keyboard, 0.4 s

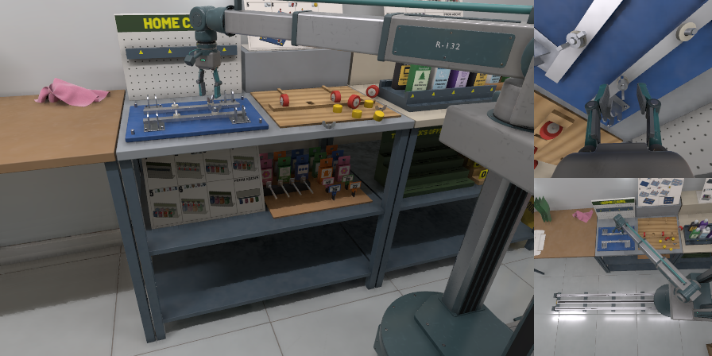R -188 327 1175, 0 100 0, -91 0 41, 45. Base. Camera 1202, 1 49 87, 100 -1 0

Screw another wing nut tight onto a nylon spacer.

> a1 f15 s1 e1
